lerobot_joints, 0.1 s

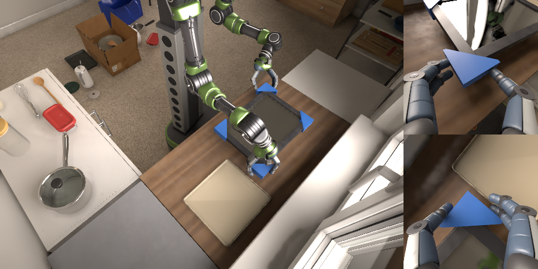R joints 22 8 98 23 -68 115, 587 -412 944, 21 -32 -92, -83 -56 0, 67, tips 0 -42 145, 12 41 147, -12 43 147. L joints -6 -21 115 63 -90 29, 391 14 944, 54 -60 -59, -74 -67 0, 69, tips 0 44 146, 12 -44 147, -12 -40 147. Torso joints 714. Base. Camera 608 -881 1869, -30 44 -85, 83 56 0
{"right_j1.pos": 21.7, "right_j2.pos": 8.3, "right_j3.pos": 98.4, "right_j4.pos": 23.2, "right_j5.pos": -68.1, "right_j6.pos": 114.6, "right_grip.pos": 53, "right_thumb_x.pos": 0.0, "right_thumb_y.pos": -42.0, "right_thumb_z.pos": 145.3, "right_index_x.pos": 11.5, "right_index_y.pos": 40.7, "right_index_z.pos": 146.7, "right_middle_x.pos": -11.5, "right_middle_y.pos": 42.9, "right_middle_z.pos": 147.1, "left_j1.pos": -6.0, "left_j2.pos": -21.5, "left_j3.pos": 114.8, "left_j4.pos": 63.2, "left_j5.pos": -89.6, "left_j6.pos": 28.8, "left_grip.pos": 55, "left_thumb_x.pos": 0.0, "left_thumb_y.pos": 44.1, "left_thumb_z.pos": 146.0, "left_index_x.pos": 11.5, "left_index_y.pos": -44.4, "left_index_z.pos": 146.8, "left_middle_x.pos": -11.5, "left_middle_y.pos": -40.5, "left_middle_z.pos": 146.8, "t1.pos": 713.5, "forward.pos": 0.0, "left.pos": 0.0, "turn_left.pos": 0.0}

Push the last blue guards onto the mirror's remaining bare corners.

{"right_j1.pos": 20.1, "right_j2.pos": 6.6, "right_j3.pos": 100.4, "right_j4.pos": 22.2, "right_j5.pos": -67.9, "right_j6.pos": 116.4, "right_grip.pos": 53, "right_thumb_x.pos": 0.0, "right_thumb_y.pos": -42.1, "right_thumb_z.pos": 145.3, "right_index_x.pos": 11.5, "right_index_y.pos": 40.5, "right_index_z.pos": 146.7, "right_middle_x.pos": -11.5, "right_middle_y.pos": 40.9, "right_middle_z.pos": 146.1, "left_j1.pos": -9.1, "left_j2.pos": -20.1, "left_j3.pos": 113.7, "left_j4.pos": 63.0, "left_j5.pos": -87.1, "left_j6.pos": 30.5, "left_grip.pos": 53, "left_thumb_x.pos": 0.0, "left_thumb_y.pos": 42.2, "left_thumb_z.pos": 145.8, "left_index_x.pos": 11.5, "left_index_y.pos": -42.2, "left_index_z.pos": 146.9, "left_middle_x.pos": -11.5, "left_middle_y.pos": -41.5, "left_middle_z.pos": 146.9, "t1.pos": 713.5, "forward.pos": 0.1, "left.pos": -0.1, "turn_left.pos": 0.0}
